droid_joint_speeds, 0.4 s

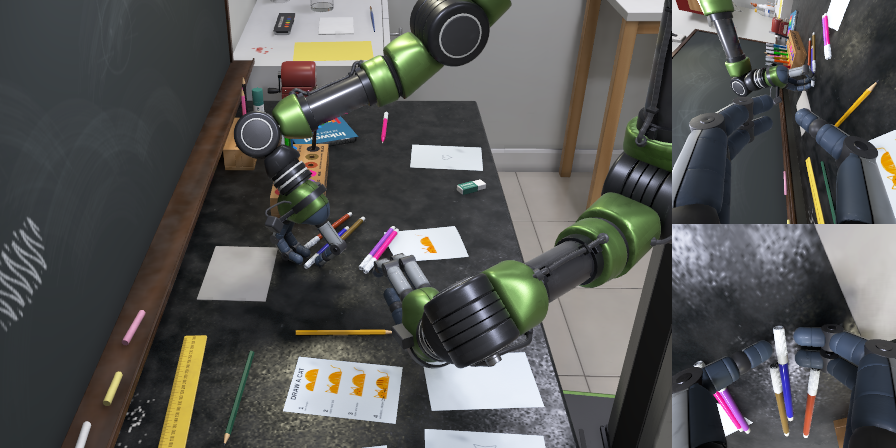R joints -22 38 33 32 -104 44, 526 32 -1, -9 4 -100, 92 -39 -9, 19, tips 0 -19 130, 12 17 129, -12 17 129. L joints 49 -12 106 40 -109 -100, 376 262 143, 46 -87 -15, -13 10 -99, 22, tips 0 20 146, 12 -19 147, -12 -18 146. Torso joints 643. Base. Camera 326 1044 734, 13 -83 -54, -99 -14 -2

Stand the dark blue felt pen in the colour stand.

[0.00, -0.01, 0.02, 0.00, -0.01, 0.00, 0.94, 0.000, 0.019, 0.000, 0.000, -0.017, -0.001, 0.000, -0.019, -0.002, 0.00, 0.00, 0.00, 0.00, 0.00, 0.00, 0.83, 0.000, 0.000, 0.000, 0.000, 0.000, 0.000, 0.000, 0.000, 0.000, 0.000, 0.000, 0.000, 0.000]
